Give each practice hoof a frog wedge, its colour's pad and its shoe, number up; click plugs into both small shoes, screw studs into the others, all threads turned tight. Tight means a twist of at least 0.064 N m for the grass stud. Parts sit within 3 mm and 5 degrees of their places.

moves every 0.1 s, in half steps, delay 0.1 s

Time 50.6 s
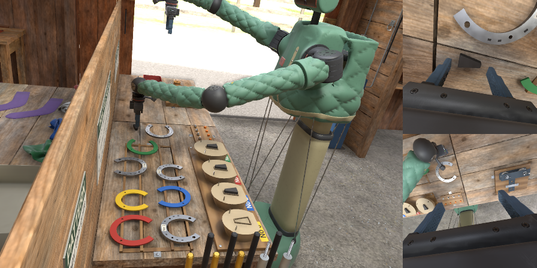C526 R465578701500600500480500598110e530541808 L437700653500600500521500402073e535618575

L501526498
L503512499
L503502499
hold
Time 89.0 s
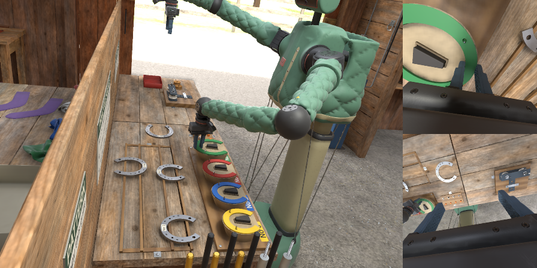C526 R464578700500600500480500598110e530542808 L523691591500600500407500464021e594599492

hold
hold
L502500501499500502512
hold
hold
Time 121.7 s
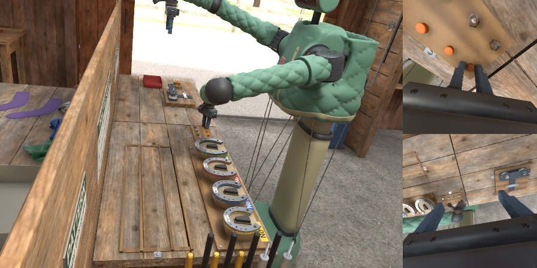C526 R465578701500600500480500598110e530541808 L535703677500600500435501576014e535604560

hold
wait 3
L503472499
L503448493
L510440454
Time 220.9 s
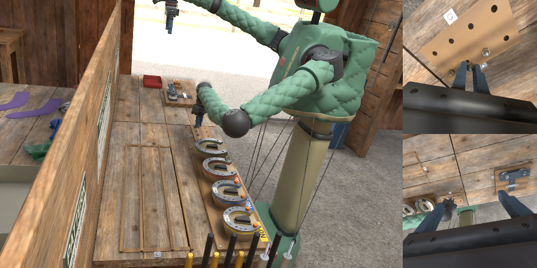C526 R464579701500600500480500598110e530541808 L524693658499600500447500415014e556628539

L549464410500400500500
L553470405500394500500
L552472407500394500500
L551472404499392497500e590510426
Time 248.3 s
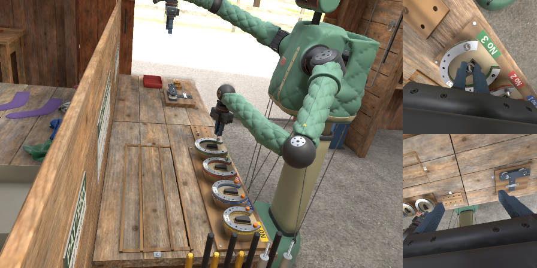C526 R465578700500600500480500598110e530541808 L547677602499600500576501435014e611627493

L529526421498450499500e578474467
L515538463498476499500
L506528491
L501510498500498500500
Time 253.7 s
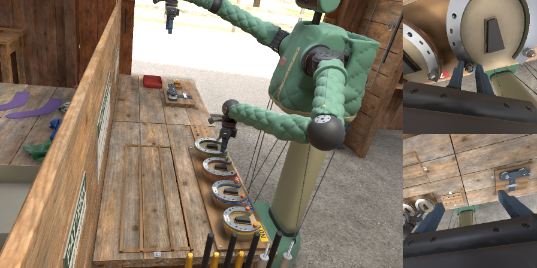C526 R465578700500600500480500598110e530541808 L553687585500600500522500597024e619600482

L502498501500388500500e501516503
L502498501500384500500
L502496501500386500500
L502498501500384500500
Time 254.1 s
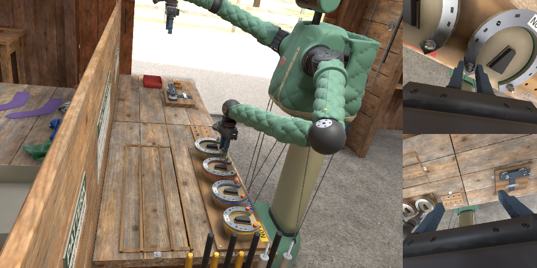C526 R465578700500600500480500598110e530541808 L553687585500600500453500589024e620604482

L502498501500384500500e500518504
L502498501500384500500
L502496501498386499500
L502498501498388499500
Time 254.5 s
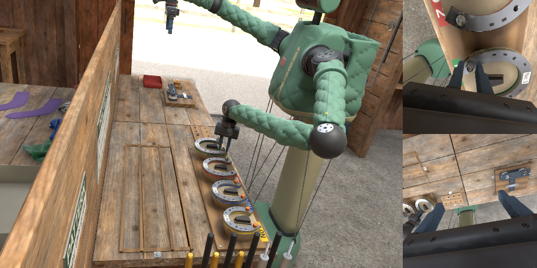C526 R465578700500600500480500598110e530541808 L553687585500600501401500514024e623607483

L501498503499388502500e500520506
L502498501499386502500
L502498501500384500500
L502498501500384500500
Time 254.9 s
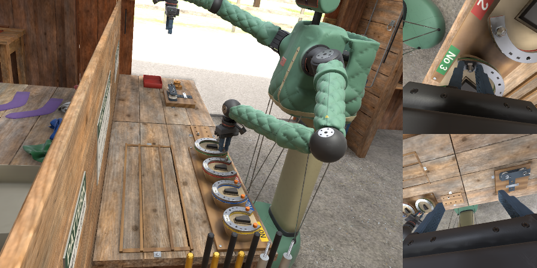C526 R465578700500600500480500598110e530541808 L553687585500600500422500437024e624611483

L502498501500386500500e499520508
L502498501500386500500
L502498501500386500500
L502498501499386502500
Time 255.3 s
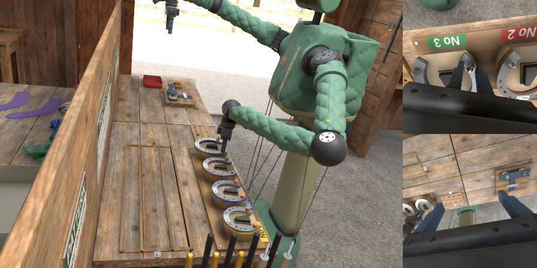C526 R465578700500600500480500598110e530541808 L553687585500600500494500400024e627615484

L504498501500384500500e501520507
L504498501500386500500
L502496501500386500500
L502498501500386500500
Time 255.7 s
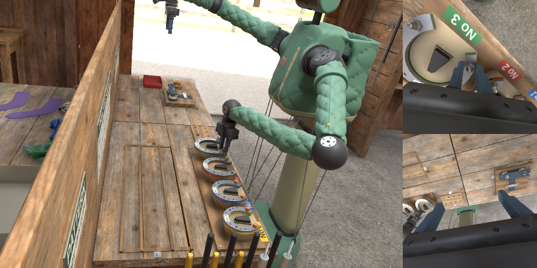C526 R465578700500600500480500598110e530541808 L553687585500600500570500429024e629619485

L502498501500386500500e501522509
L502498501498388499487
L502498501498420499500
L502498501500464500500
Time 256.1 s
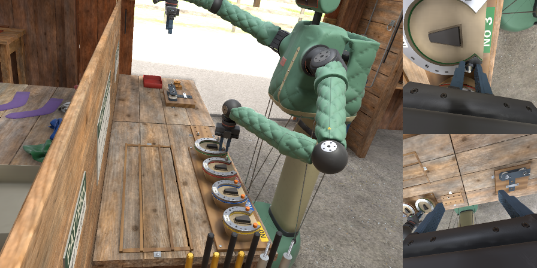C526 R465578700500600500480500598110e530541808 L553687585500600500600500501016e631624486

hold
L502498501500502500500
L502498501500534500494
L502498501500578500500
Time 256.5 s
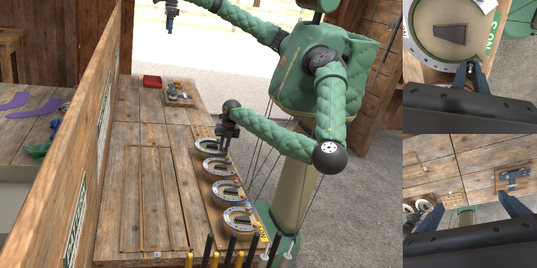C526 R465578700500600500480500598110e530541808 L553687585500600500600500507016e631625486

L502498501500606500500
L502498501500616500500e480478496
L502498501500616500500
L502498501499614502500
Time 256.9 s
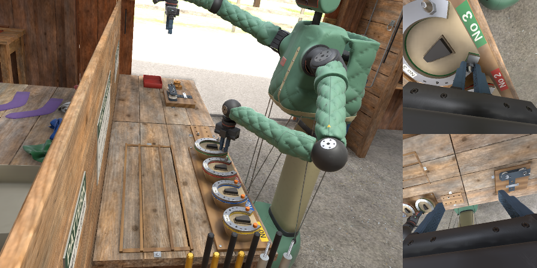C526 R465578700500600500480500598110e530541808 L553687585500600500584500445016e630621485

L501498503499614502500
L501498503500614500500e479482498
L501498503500616500500
L502498501500616500500
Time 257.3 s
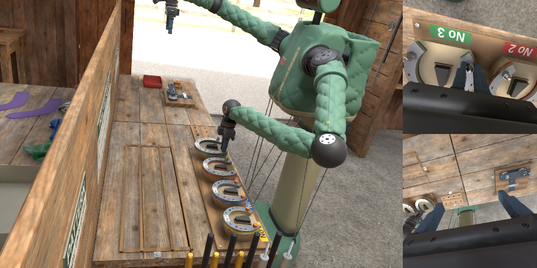C526 R465578700500600500480500598110e530541808 L553687585500600500517500401016e627617484

L502498501500616500500
L502498501500616500500e481480499
L502498501500612500500
L502498501500616500500
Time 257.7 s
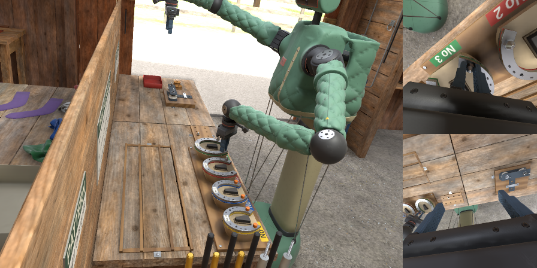C526 R465578700500600500480500598110e530541808 L553687585500600500430500429016e625613483

L502498501500614500500
L502498501500614500500e480482501
L504498501500614500500
L504498501500616500500
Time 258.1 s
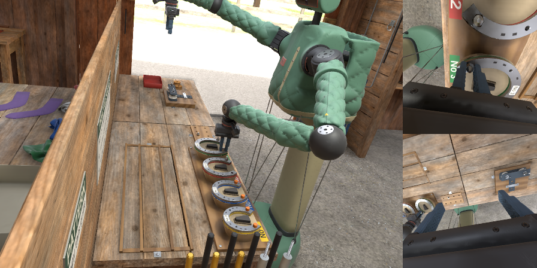C526 R465578700500600500480500598110e530541808 L553687585500600500400500503016e623609483

L504498501500616500500
L502498501500614500500
L502498501500614500500e480482503
L502498501500612500500
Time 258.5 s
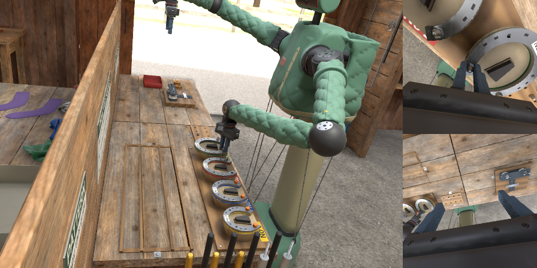C526 R465578700500600500480500598110e530541808 L553687585500600500435500576016e622606482

L502498501500614500500
L502498501500614500500
L502498501499616502500e480482503
L502498501499590502500
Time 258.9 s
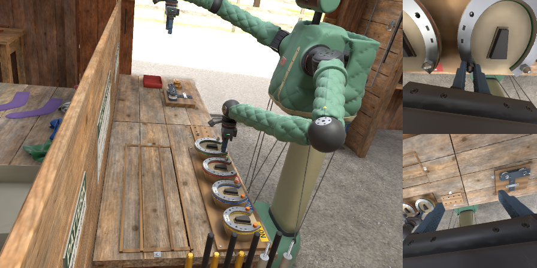C526 R465578700500600500480500598110e530541808 L553687585500600501512499599016e620602482

L502498501498546499500
L502498501498512499500
hold
hold
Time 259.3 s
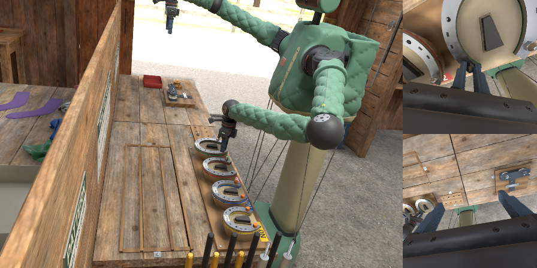C526 R465578700500600500480500598110e530541808 L553687585500600500542500591015e618600482

hold
L503496499500500500510
hold
hold
hold
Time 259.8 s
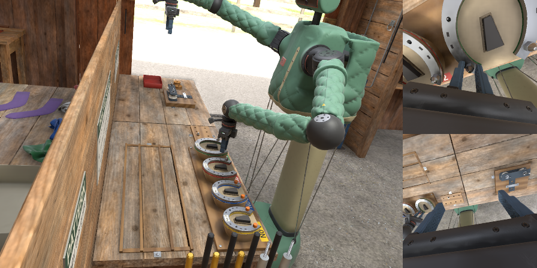C526 R465578700500600500480500598110e530541808 L553687585500600500542500591023e618600482

L501498503500492500500
L501498503500454500500
L502498501500412500500
L502498501500388500500
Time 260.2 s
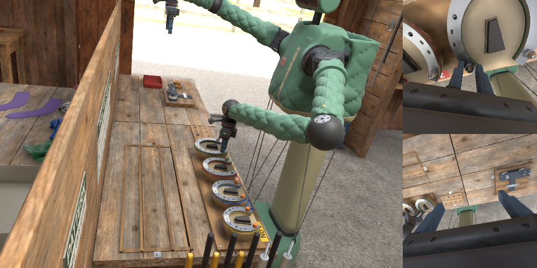C526 R465578700500600500480500598110e530541808 L553687585500600500530500595024e618600482

L502498501499388502500e501516503
L504498501499386502500
L502498501500386500500
L502498501500384500500
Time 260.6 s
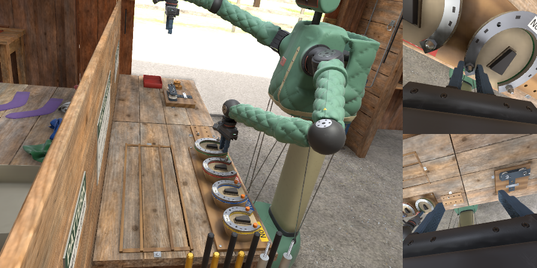C526 R465578700500600500480500598110e530541808 L553687585500600500442500582024e620604482

L501498503500386500500e500520504
L501498503500388500500
L502498501499386502500
L502498501499384502500e503520503
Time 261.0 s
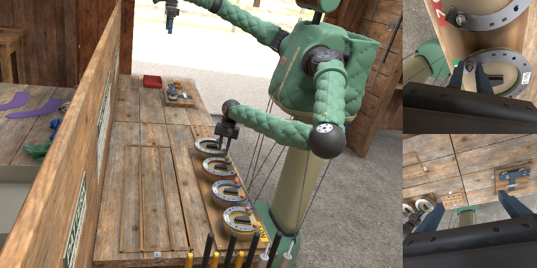C526 R465578700500600500480500598110e530541808 L553687585500600500401500513024e622608483

L502498501500386500500
L502498501500388500500
L502498501500386500500
L502498501499386502500e502518505
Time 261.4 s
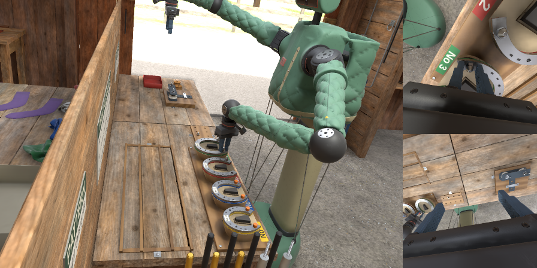C526 R465578700500600500480500598110e530541808 L553687585500600500418500443024e624612483

L502498501499386502500
L502496501500386500500
L502498501500386500500
L502498501500388500500e501522507
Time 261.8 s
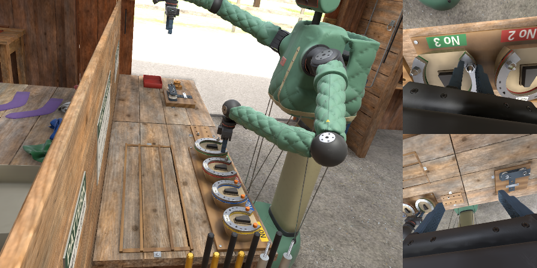C526 R465578700500600500480500598110e530541808 L553687585500600500497500400024e627616484

L502498501500386500500
L502498501500386500500
L502498501500388500500e501522509
L504498501500386500500
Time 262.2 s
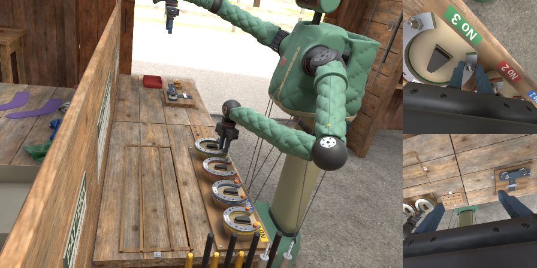C526 R465578700500600500480500598110e530541808 L553687585500600500571500430024e629620485

L502496501500386500500
L502498501500386500487
L502498501498424499500
L504498501498466499500
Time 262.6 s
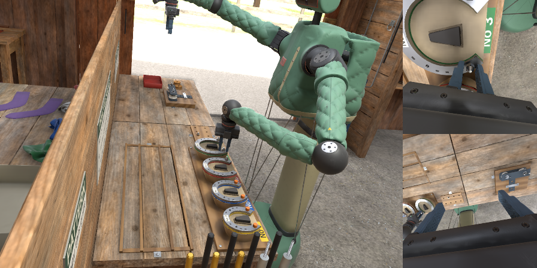C526 R465578700500600500480500598110e530541808 L553687585500600500600500503018e632625486

hold
L502496501500504500500
L502496501500538500496e486490498
L502498501500582500505
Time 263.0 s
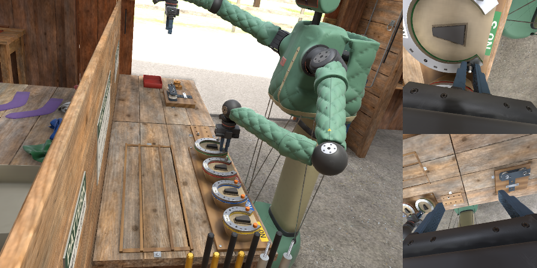C526 R465578700500600500480500598110e530541808 L553687585500600500600500506015e632626487

L501498503500608500500
L501498503500614500500
L502498501500614500500e480478496
L502498501500612500500
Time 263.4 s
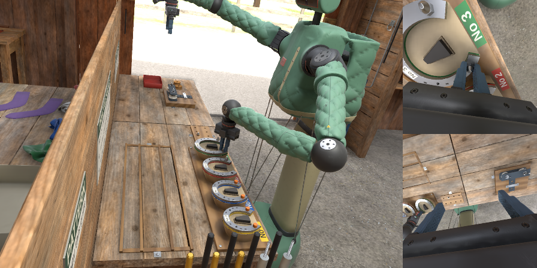C526 R465578700500600500480500598110e530541808 L553687585500600500576500435014e629622486

L502498501500616500500
L502498501500614500500
L502498501500614500500e482480497
L502498501500614500500
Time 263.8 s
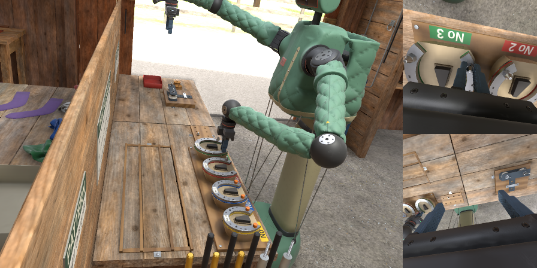C526 R465578700500600500480500598110e530541808 L553687585500600500504500400014e627617484

L502498501500616500500
L502498501500614500500
L502498501500614500500
L502498501500614500500e481480499
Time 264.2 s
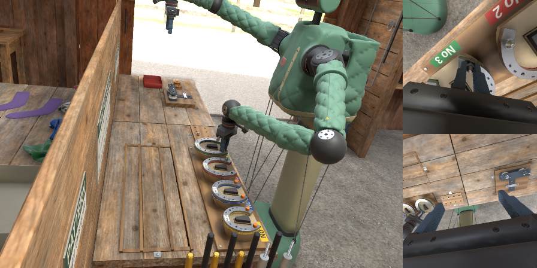C526 R465578700500600500480500598110e530541808 L553687585500600500429500430014e625613484

L502498501500616500500
L502498501500616500500
L502498501500616500500
L502498501500612500500e480482501
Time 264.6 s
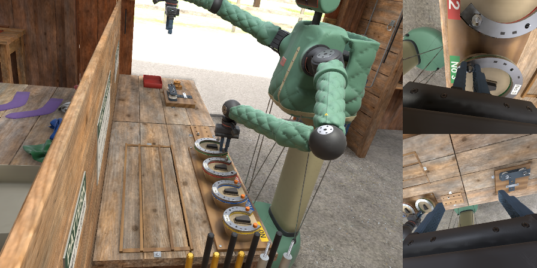C526 R465578700500600500480500598110e530541808 L553687585500600500400500505014e623609483

L502498501500616500500
L502498501500616500500
L502498501500614500500
L502498501500614500500
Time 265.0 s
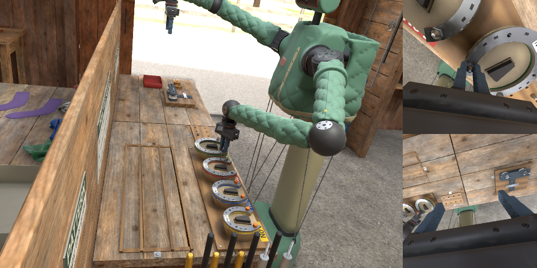C526 R465578700500600500480500598110e530541808 L553687585500600500437500578014e621605482

L502498501500614500500e480482503
L502498501500616500500
L502498501500612500500
L502496501500584500500
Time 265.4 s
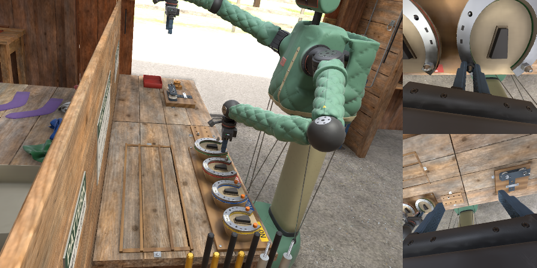C526 R465578700500600500480500598110e530541808 L553688585500600500515500599014e619601482

L502496501500540500500
hold
L504496501500502500500
hold
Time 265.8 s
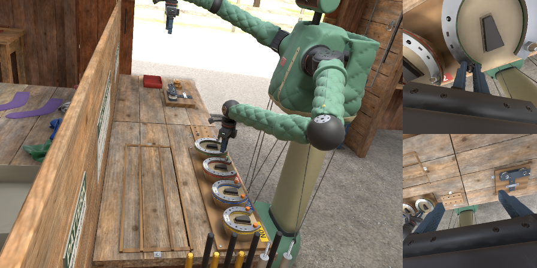C526 R465578700500600500480500598110e530541808 L553688585500600500542500591014e618600482

L504496501500500500510
hold
hold
hold
